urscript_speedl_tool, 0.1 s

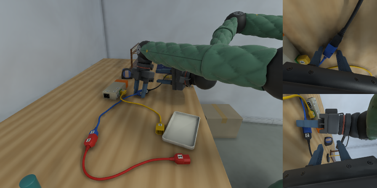R 84 249 676, -84 13 52, -11 -99 6, 40. L -12 334 656, -16 97 -17, 73 0 -68, 39. Camera 351, 0 46 89, 100 1 0

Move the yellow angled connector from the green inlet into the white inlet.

speedl(in_tool([-0.002, 0.000, 0.001, 0.00, 0.00, 0.00]), a=5) # right
rq_move(163) # right
speedl(in_tool([-0.009, 0.001, -0.079, 0.00, 0.00, 0.00]), a=5) # left
rq_move(163) # left
